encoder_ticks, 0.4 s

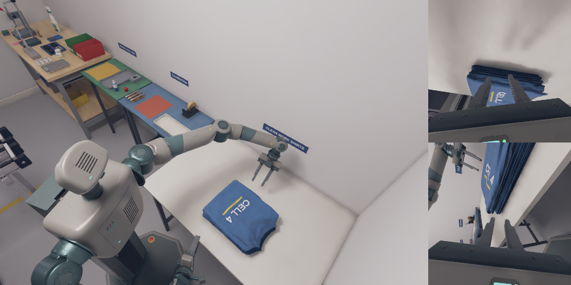R joints 29 31 -66 121 -109 41 56, 366 120 89, -8 92 -39, 4 -39 -92, 28. L joints 77 58 -92 47 -60 96 -109, 577 551 115, -24 -49 -84, 97 -15 -19, 50. Torso joints 760. Base. Camera 586 -242 1276, -23 63 -74, 94 34 0
2377,2397,1298,3426,808,2516,2682,28,2925,2705,996,2588,1369,3139,811,50,760,0,0,2048

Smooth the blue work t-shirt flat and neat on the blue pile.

2377,2397,1298,3426,808,2516,2682,28,2907,2662,998,2453,1429,3219,930,50,760,0,0,2048
